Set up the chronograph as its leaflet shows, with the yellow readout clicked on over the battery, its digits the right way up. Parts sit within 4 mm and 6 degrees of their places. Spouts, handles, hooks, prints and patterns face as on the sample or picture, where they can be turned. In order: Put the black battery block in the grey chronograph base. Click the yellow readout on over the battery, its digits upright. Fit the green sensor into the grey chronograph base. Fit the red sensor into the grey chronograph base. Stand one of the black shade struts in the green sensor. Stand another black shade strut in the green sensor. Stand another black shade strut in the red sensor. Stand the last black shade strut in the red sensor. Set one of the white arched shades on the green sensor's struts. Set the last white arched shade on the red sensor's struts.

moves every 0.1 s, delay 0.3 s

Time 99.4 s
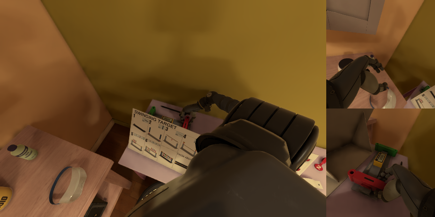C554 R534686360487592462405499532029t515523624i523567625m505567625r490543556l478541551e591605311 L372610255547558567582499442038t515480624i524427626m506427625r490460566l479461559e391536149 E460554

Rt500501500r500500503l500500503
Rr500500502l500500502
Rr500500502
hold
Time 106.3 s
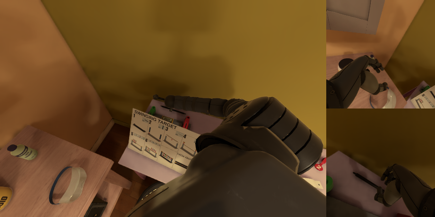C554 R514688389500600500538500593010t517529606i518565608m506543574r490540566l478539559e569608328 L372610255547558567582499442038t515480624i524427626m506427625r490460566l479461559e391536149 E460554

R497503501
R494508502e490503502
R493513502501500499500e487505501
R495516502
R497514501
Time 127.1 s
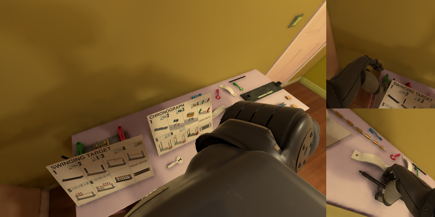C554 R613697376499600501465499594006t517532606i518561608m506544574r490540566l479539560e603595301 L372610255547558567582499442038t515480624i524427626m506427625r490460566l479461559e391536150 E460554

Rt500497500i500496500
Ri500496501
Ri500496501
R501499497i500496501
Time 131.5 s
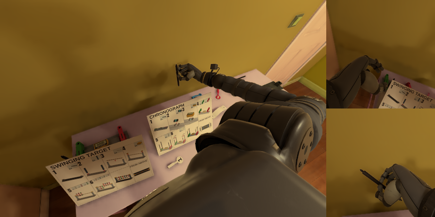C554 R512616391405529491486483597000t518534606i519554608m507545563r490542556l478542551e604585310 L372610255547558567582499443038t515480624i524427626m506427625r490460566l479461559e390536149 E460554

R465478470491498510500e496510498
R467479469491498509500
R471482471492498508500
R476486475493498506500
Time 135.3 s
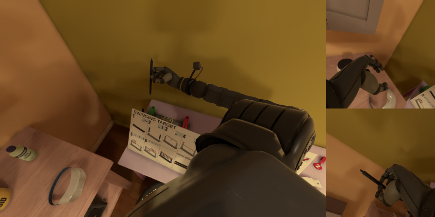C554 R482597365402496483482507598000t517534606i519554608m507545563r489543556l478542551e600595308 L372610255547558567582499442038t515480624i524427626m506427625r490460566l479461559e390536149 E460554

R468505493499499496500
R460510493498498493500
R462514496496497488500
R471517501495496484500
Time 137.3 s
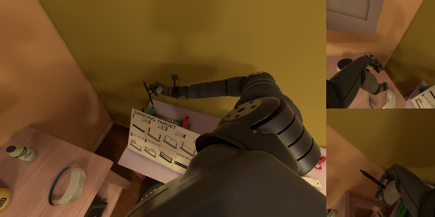C554 R473643383406523475478515596000t517534606i519554608m507545563r489543556l478542551e581584338 L372610255547558567582499442038t515480624i524427626m506427625r490460566l479461559e390536149 E460554

R504515502503502509500
R502511501502502505500
R501506500501501503500
R500503500
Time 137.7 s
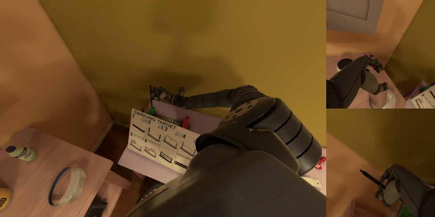C554 R477650385402503481481502598000t517534606i519554608m507545563r489543556l478542551e574597335 L372610255547558567582499443038t515480624i524427626m506427625r490460566l479461559e390536149 E460554

hold
hold
hold
R502501501501500498500
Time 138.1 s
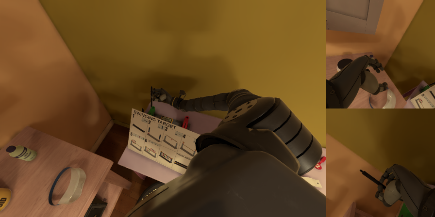C554 R477653385402500482482500598000t517534606i519554608m507545563r489543556l478542551e571601333 L372610255547558567582499443038t515480624i524427626m506427625r490460566l479461559e391536149 E460554

R502503501501500497500
R502505501501500497500
R502507501501500497500
R501507500
R500507500500500499500
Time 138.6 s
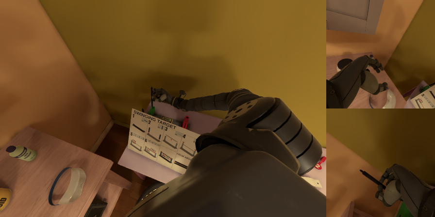C554 R478654386402504482482499598000t517534606i519554608m507545563r489543556l478542551e571600334 L372610255547558567582499442038t515480624i524427626m506427625r490460566l479461559e390536149 E460554

R500507500
R500506500
R500504500
R500502500
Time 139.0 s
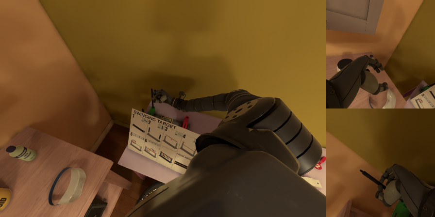C554 R478657386402506482482499598000t517534606i519554608m507545563r489543556l478542551e570601333 L372610255547558567582499442038t515480624i524427626m506427625r490460566l479461559e390536149 E460554

R500501500
hold
hold
R500502502498500501500t500503499i502492495m500500501l500500501
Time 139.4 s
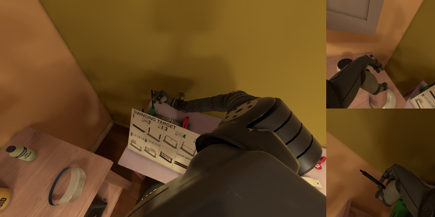C554 R478659386402506482482499598000t517534606i519554608m507545563r489543556l478542551e569603333 L372610255547558567582499442038t515480624i524427626m506427625r490460566l479461559e391536149 E460554

R499504503497500501500t500509495i503486490m500500502r500500501l501499501
R500506504496500501500t501516491i504481485
R501509503496500501500t502517490i504481484m499500500l501500500
R501514501497500500500t501519490i504480484m500500499r500500499
R501518499498500500500
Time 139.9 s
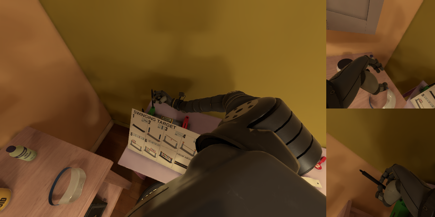C554 R478659387402504482482501598000t518534606i520554608m507545564r489543557l478542551e568603333 L372610255547558567582499442038t515480624i524427626m506427625r490460566l479461559e390536149 E460554

R501519498t501518491r500501499l500500499
R500519497m500500499
R500518497
R501515497
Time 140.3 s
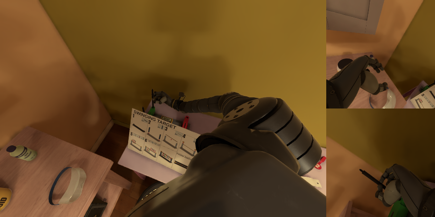C554 R478663388402501482482505598000t518535606i519553608m506545563r490542557l478542551e564606334 L372610255547558567582499443038t515480624i524427626m506427625r490460566l479461559e390536150 E460554

R500510496501500498500
R500506496502500497500t501520488i504481486
R500505496503500497500
R500504496503500498500
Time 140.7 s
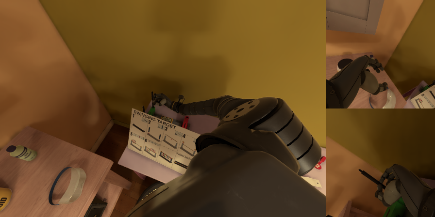C554 R477666388402501482482504598000t519535606i519553608m506545563r490543556l478542551e559609333 L372610255547557567582499442038t515480624i524427626m506427625r490460566l479461559e390536150 E460554

R500504495502500498500
R500504496
R500504498
hold
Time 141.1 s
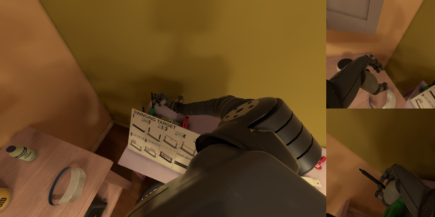C554 R477666387402504482482500598000t519535606i519553608m506545563r490543556l478542551e562608332 L372610255547558567582499442038t515480624i524427626m506427625r490460566l479461559e390536149 E460554

hold
hold
hold
R501502499
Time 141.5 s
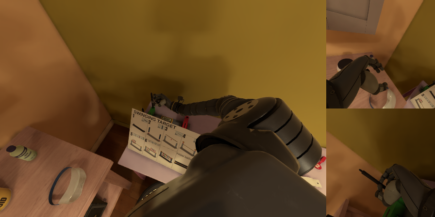C554 R477666386402506482482499598000t519535606i519553608m506545563r490543556l478542551e562608332 L372610255547557567582499442038t515480624i524427626m506427625r490460566l479461559e390536150 E460554

R501501500499500500500t501515492i503485490
R501501500t500505498i501494497
R501501500t500499500i500501500
Rt501498500i500502500
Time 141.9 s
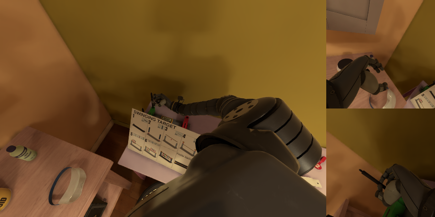C554 R477666386402505482482500598000t519535606i519553608m506545563r490543556l478542551e563608332 L372610255547558567582499442038t515480624i524427626m506427625r490460566l479461559e391536150 E460554

Rt501496501i500503500
Rt500496501i499504500
Rt499492500i499511499m500499505r500498503l500499504
Rt498496499i499509499m500499506r500499503l500499503
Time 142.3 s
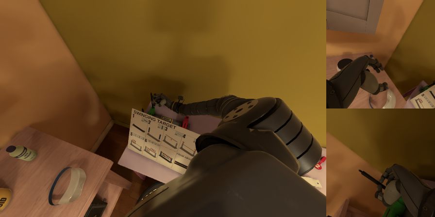C554 R477666386402505482482500598002t519533606i519555609m506545563r490543556l478542551e563608332 L372610255547558567582499442038t515480624i524427626m506427625r490460566l479461559e390536149 E460554

Rt498500499m500500506r500498506l501498505
Rt499502500m500500506r500499503l500500503
Rm500500505l500500503
Rm500500504r500500502l500500503
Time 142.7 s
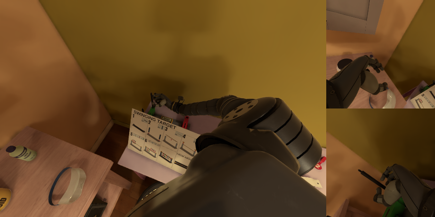C554 R477666386402505482482500598013t518526606i518565608m506544568r490542559l478540554e563608332 L372610255547558567582499442038t515480624i524427626m506427625r490460566l479461559e391536149 E460554

Rl501500502
Rr500500502
Rr500500502l501500501
hold
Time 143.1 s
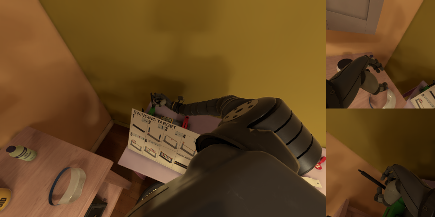C554 R477666386402505482482500598012t517528607i518566608m506544574r490541563l478540558e563608332 L372610255547558567582499443038t515480624i524427626m506427625r490460566l479461559e391536149 E460554

R501499500r500500502l500499501
R507494499502500499500r500499501
R514487497504501497500
R521479492508503495500
R526472487512504493500
R526466483514502491500e544465496
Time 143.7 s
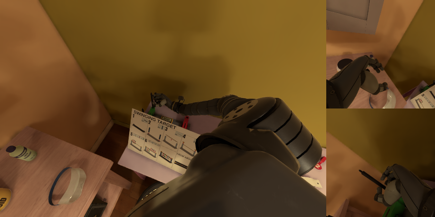C554 R479664386402507483482498598012t518528607i518566608m506544574r490540566l478539560e568605331 L372610255547558567582499442038t515480624i524427626m506427625r490460566l479461559e391536149 E460554

R523462480514500490500e540458498
R518459477514498491500e534454499
R513457475514494492500
R508456475513491493500
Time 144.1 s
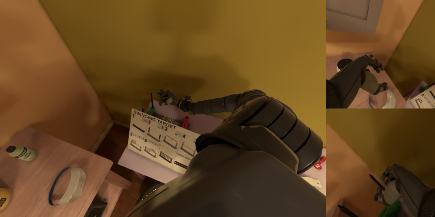C554 R489654381403519489486485598012t518528607i518566608m506544574r490540566l478539560e583595330 L372610255547558567582499442038t515480624i524427626m506427625r490460566l479461559e390536149 E460554

R503457474511488494500
R496459476509485496500
R491462478508483498500
R488466480506483500500
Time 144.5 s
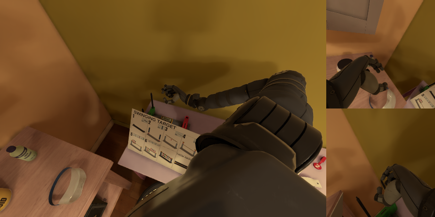C554 R495636370407535488476468591012t518528607i518566608m506544574r490540566l478539560e595574330 L372610255547558567582499442038t515480624i524427626m506427625r490460566l479461559e390536149 E460554

R485469482505483502500
R482471484504483503500
R479473485504483503500
R479478487503484504500
